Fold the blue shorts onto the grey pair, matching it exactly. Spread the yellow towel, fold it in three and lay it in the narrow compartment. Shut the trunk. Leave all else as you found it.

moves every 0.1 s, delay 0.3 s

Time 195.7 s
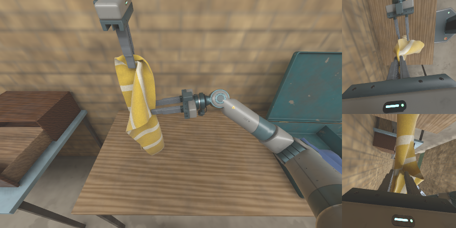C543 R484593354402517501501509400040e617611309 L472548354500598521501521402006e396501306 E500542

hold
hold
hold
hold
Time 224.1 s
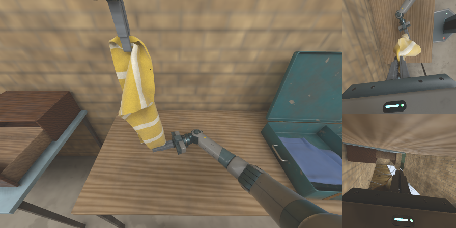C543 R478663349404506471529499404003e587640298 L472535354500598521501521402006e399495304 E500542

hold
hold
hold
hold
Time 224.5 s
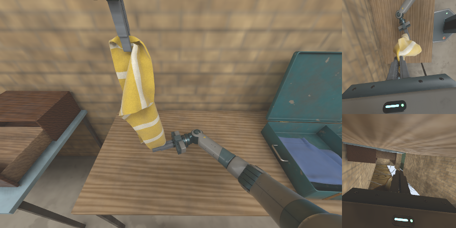C543 R478663349404506471529500404003e587640298 L472535354500598521501521402006e399495304 E500542

R504499500500501499500 L496500499
R508500502501502497500 L492501500500500499500
R512500504501504496500 L487503502500500498500
R514499506502505494500 L484504503500500497500
R517499507502506493500 L480505504500501496500
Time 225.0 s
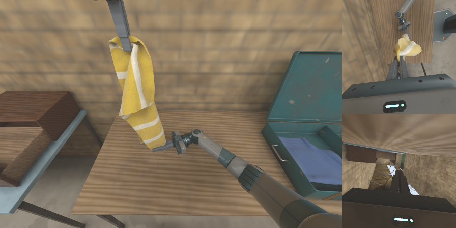C543 R478663349404506471529500404003e588640298 L471535354500598521501521402006e399495304 E500542

R519498508502507493500 L478507505499501496500
R523497509503508492500 L475509506499501496500
R525495511503508491500 L474510507500501496500
R527494512503509490500 L473512507500501495500e474518494
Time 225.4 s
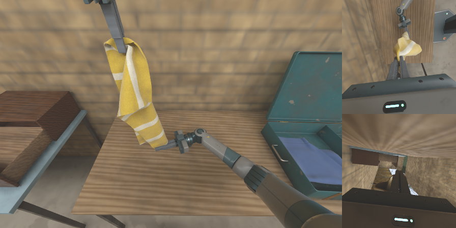C543 R482663351404513476524500403003e594639297 L466537355503598521501521402006e394499303 E500542

R529492513503510489500 L472514508500501495500
R531492514503511488500e537476500 L471516510500501494500
R533490516504511488500e538472502 L470518511500501494500
R536489517504509486500e535468506 L470521513500501494500
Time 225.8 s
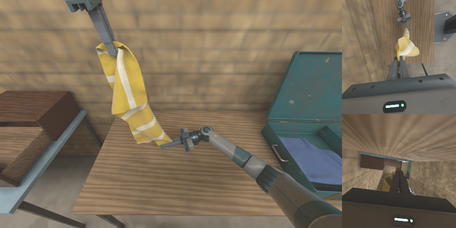C543 R490662354404523485515501401003e604635296 L458540358508598521501521402006e385505301 E500542

R538487516504506485500 L469524513500501494500
R540483517503504483500 L470527515500501494500
R541480517503503481500 L471529515501501493500
R542476518502502480500 L472532516500501493500
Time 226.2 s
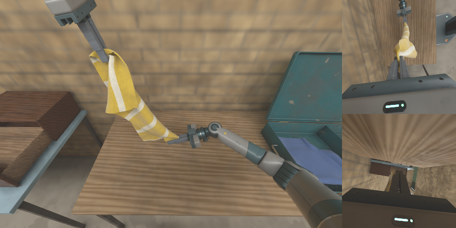C543 R502660361408539499503504400003e620624296 L447548363516597520501520402006e374515298 E500542

R542473518502502479500 L474534516500501493500
R540470518502502480500 L475535516500501494500e484527494
R538469519503502480500 L476536515501501494500e485526494
R535469518503501480500 L477536515501501494500e486527494
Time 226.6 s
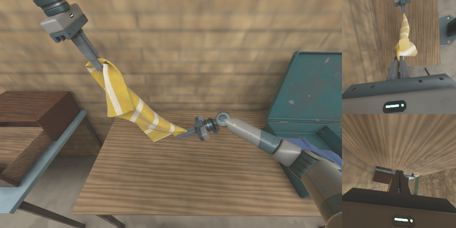C543 R516653367419558504501507400003e629609301 L437558368524595520501520402006e366525295 E500542

R534467518503502480500 L479537515501501494500e488527496
R531467517502502480500 L483538515500502494500e492525499
R528466517503502480500 L486538515500501494500
R524466516502502481500 L490537514500501494500
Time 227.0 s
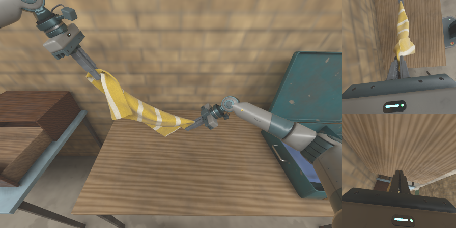C543 R528643373434575507501510400003e631594307 L429571374531593520501520402006e361534293 E500542

R521466516503502482500 L492536513501501494500
R518467515502503483500 L494534512501501494500
R515468513502503484500 L495533511501501495500
R512469512502503485500 L497531511500501495500
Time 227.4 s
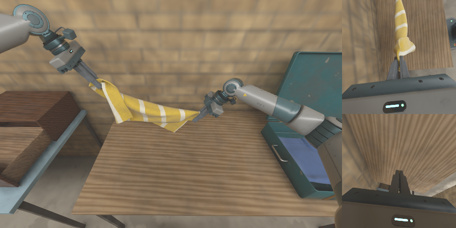C543 R538632379453587510501512401003e629581313 L424584379538591519501520402006e359542293 E500542

R511471512502502485500 L498530510500501496500e503515507
R510473511502502487500 L499527509500501496500e503514506
R509474510502502488500 L499525508500500497500e503511505
R507477508502502489500 L499522507500500497500
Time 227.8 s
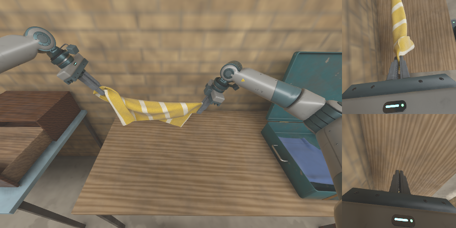C543 R542623383468594513501514401003e626573318 L422594383543588519501520402006e358547293 E500542

R505479508502502490500 L500519506500500497500
R504482506502501492500 L500517505
R503485505502501494500 L500513504501500498500
R502490503501501496500 L501508502
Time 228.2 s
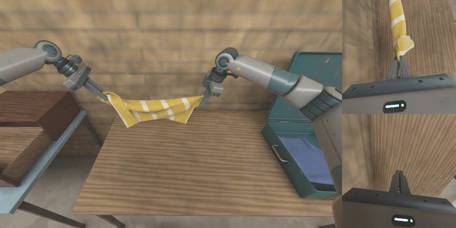C543 R545614387482597515501516401003e621565322 L422603386547586518501520402006e359551294 E500542

R502494500 L501503500
hold
R502498499501500500500
R501499499
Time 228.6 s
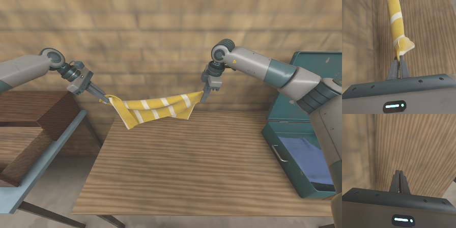C543 R546609389490598517501517401003e617560324 L422609388549585518501520402006e359555295 E500542

hold
hold
hold
R502500499 L502498499
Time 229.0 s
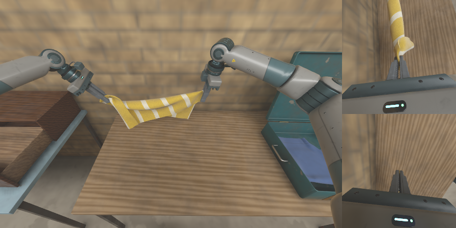C543 R546609390491598517501517402003e616560325 L421609388550585519501521402006e359555295 E500542

hold
hold
L502498499
hold
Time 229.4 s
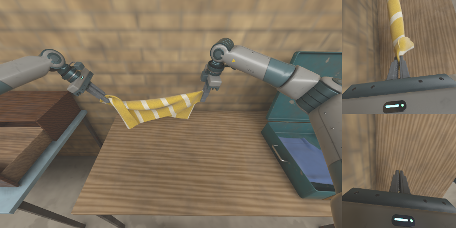C543 R546609390491598517501517402003e616560325 L421609388550585519501521402006e359555295 E500542

hold
hold
hold
hold
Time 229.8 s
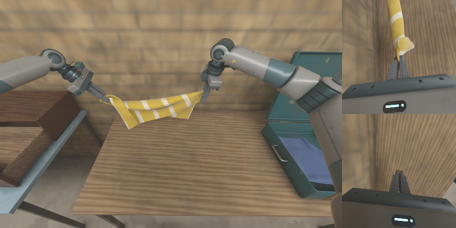C543 R546609390491598517501517402003e617560324 L422609388550585519501521402006e359555295 E500542

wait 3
R501505498 L501505498
R501511498 L501511498
R501518498 L500517498
R501520499 L500520499
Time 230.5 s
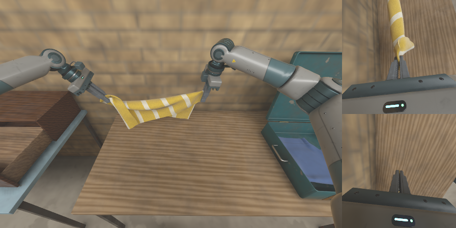C543 R546610390491598517501518402003e617560324 L422609388550585519501521402006e359555295 E500542

R501523499 L501522499
R501525499 L501525499500501500500
R500527498 L501527498e503510504
R500528498 L501528498
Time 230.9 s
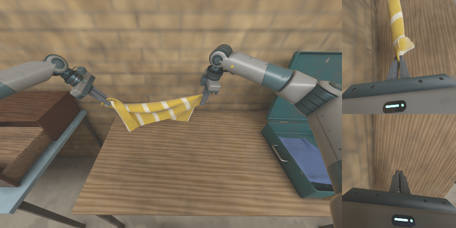C543 R546615389491598517501517402003e617563324 L422615388550585519501521402006e359557295 E500542

R500530498 L501530498
R501531498 L501531498
R501532497 L500532498
R501533497 L500532498
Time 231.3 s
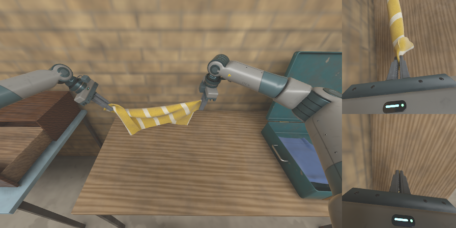C543 R546625389491598517501517402003e617567324 L422624388550585518500520402006e359560295 E500542

R500533496 L500533497
R500533496500500501500 L501533497e505514505
R500532493 L501533494499500500500e505514504
R500532489499500501500 L501532490e503512502
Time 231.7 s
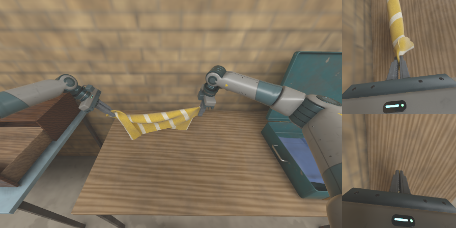C543 R546636389491598517501517402003e618573323 L422635388550585518500520402006e360565295 E500542

R501532480498500500500 L501531480498500500500
R501531471497500500500 L501530471497500500500
R501528465 L500528464496500500500
R501525462498500500500 L500526462496500500500
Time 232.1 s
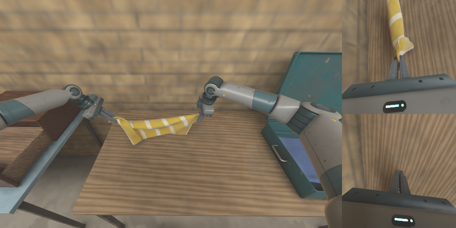C543 R546648386491598516501516401003e618579321 L422647386550585517500520402006e360570296 E500542

R501523461498500501500 L500523461497500500500
R501522461497500501500 L501522461497500500500
R502521461e511510489 L501520460e489503483
R501519460498500500500 L501519459497500500500
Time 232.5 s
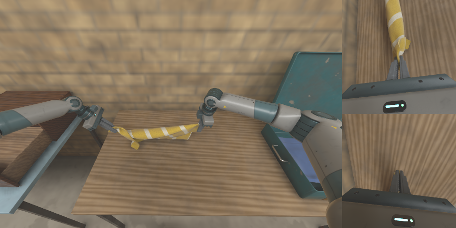C543 R546657375491599514501514401003e621585318 L422657375550585514500516401006e357574291 E500542

R501518459498500500500 L501517459
R501517459498500500500 L500516459498500500500
R500515460498500500500 L500515460498500500500
R501514461498500500500 L500514461497500500500
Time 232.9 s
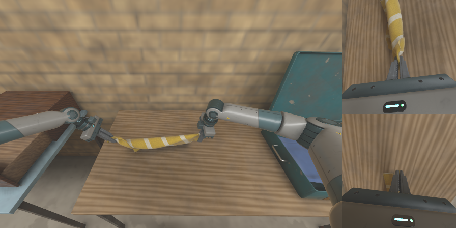C543 R546664363491599511501511401003e626588314 L422664362550586512501513401006e353575284 E500542

R501513461498500500500 L501512462497500500500
R501512462498500500500 L501511462497500500500
R501510463497500500500 L501510463e493497485
R501509465 L501509464498500500500
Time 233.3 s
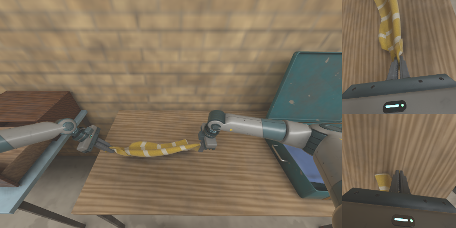C543 R546670350491599509501509400003e629592310 L422670349550586510501511401006e349575277 E500542

R500508467497500500500 L501508467497500500500
R500509469 L501508469
R501509473498501500500 L500508472497501500500
R501510475498500501500 L500509475
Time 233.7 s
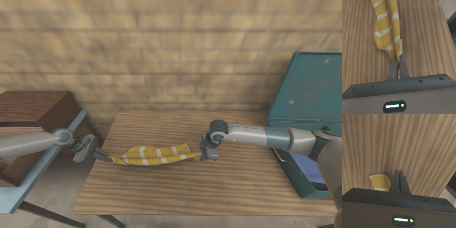C542 R546674337491599506501507400003e632596306 L422674336550586508501508400006e346575269 E500542

R501510479497500501500 L501509479497501500500
R501511481496500500500 L501510481496500500500
R501511485496500500500 L501511484495500500500
R500511487496500500500 L500511487495500500500
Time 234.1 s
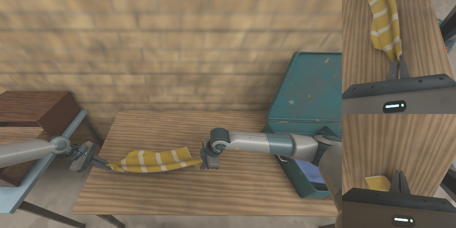C542 R546677328491599504501504400003e634599303 L422677327550586505500505400006e344575266 E500542

R500507492 L500508492
R501504495
L501500497
R501500498 L501499498
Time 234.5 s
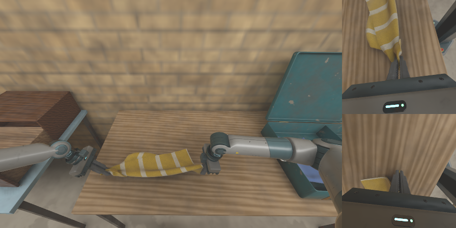C542 R546681324491600500501500400003e633601302 L422681323550587500500500400006e345577266 E500542

hold
hold
L501499499500500500505
L501499499500500500517
R501499499501500501500
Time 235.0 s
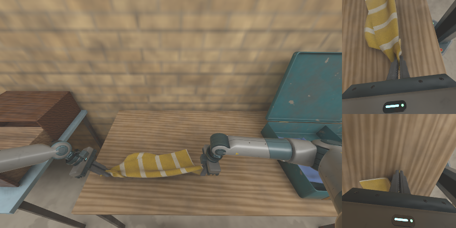C542 R546681324491600500501500400003e633601302 L422681323550587500500500400006e345577266 E500542

L501499499500500500511
hold
R501499499501500501500 L500497499
R500499500501500501500 L497488499
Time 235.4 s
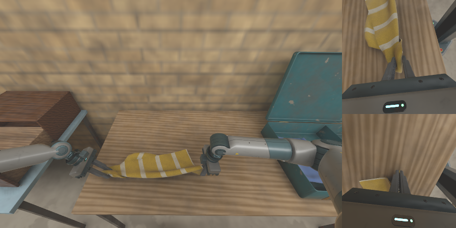C542 R546681324491600500501500400003e634601302 L422681323550586500500500400023e345577266 E500542

R500500499502500502500 L493477499500500500504
L491468498
R501499499502500502500 L492465499
L494468498500500501500
